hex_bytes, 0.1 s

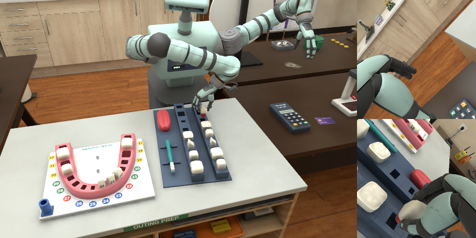R 107 643 972, 0 100 0, -99 0 -15, 23, tips 13 21 104, 17 57 105, 3 57 105. L 513 441 1098, 0 100 0, -26 0 97, 81, tips 13 10 103, 18 -89 104, 3 -90 105. Base. Camera 733, 0 58 81, 100 0 0

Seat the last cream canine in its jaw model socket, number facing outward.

8288557358007FF7C8E478008008008008008008008008007FE8047FF800800800000800800800800800800800800800800800800
